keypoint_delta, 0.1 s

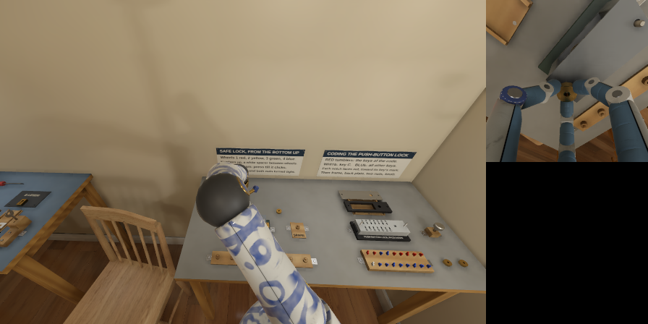R -14 718 494, 1 100 0, 18 0 -98, 18, tips 0 -17 146, 14 8 145, -16 9 146. Base. Camera 806, 0 64 77, 100 0 0

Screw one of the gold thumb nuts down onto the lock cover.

R500501499505500486495500514t500519490i476492486m523484484 B500500500
